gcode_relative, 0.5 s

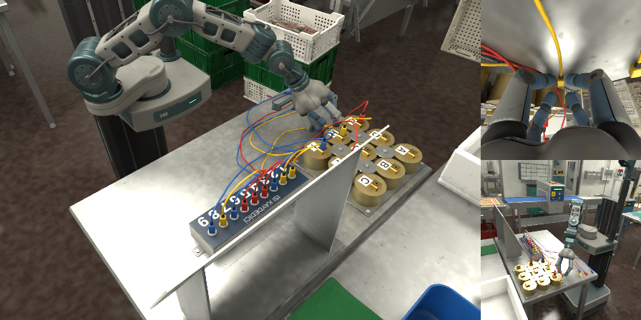R 540 325 28, 42 43 -80, -12 90 42, 31, tips 0 -25 157, 25 0 158, 0 25 158, -25 0 157. Base. Camera 1009 -427 717, -53 46 -71, 66 75 -1

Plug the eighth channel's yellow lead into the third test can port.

G91 G1 X0.7 Y0.9 Z-4.6 A0.0 B0.0 C0.0 S6.8
M100 (thumb) 0.0 9.5 -1.4
M100 (index) -13.1 0.0 -3.6
M100 (middle) 0.0 -14.1 -3.9
M100 (ring) 13.9 0.0 -4.1
